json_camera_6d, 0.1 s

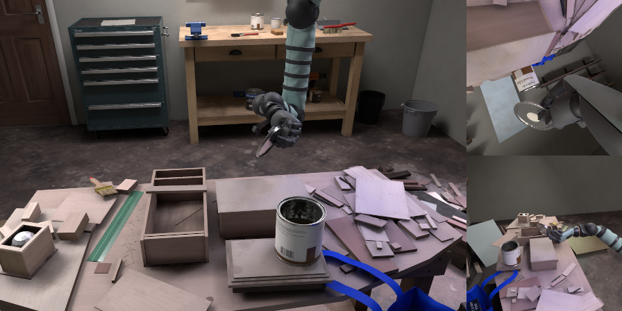R 110 -44 1024, -43 18 -88, 75 62 -24, 0, tips 14 42 124, 21 54 125, 5 54 125, -12 42 56, -28 40 51. Base. Camera 662, -1 -88 -47
{"arm": {"position": [0.110, -0.044, 1.024], "rotation": [-0.506, 0.761, 0.405, 0.746, 0.622, -0.237], "gripper": 0.000, "thumb": [0.014, 0.042, 0.124], "index": [0.021, 0.054, 0.125], "middle": [0.005, 0.054, 0.125], "ring": [-0.012, 0.042, 0.056], "little": [-0.028, 0.040, 0.051]}, "base": [0.000, 0.000, 0.000]}

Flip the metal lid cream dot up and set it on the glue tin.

{"arm": {"position": [0.123, -0.025, 0.995], "rotation": [-0.721, 0.597, 0.352, 0.629, 0.777, -0.028], "gripper": 0.000, "thumb": [0.021, 0.081, 0.100], "index": [0.019, 0.032, 0.114], "middle": [0.005, 0.035, 0.113], "ring": [-0.012, 0.042, 0.056], "little": [-0.027, 0.040, 0.051]}, "base": [0.000, 0.000, 0.000]}
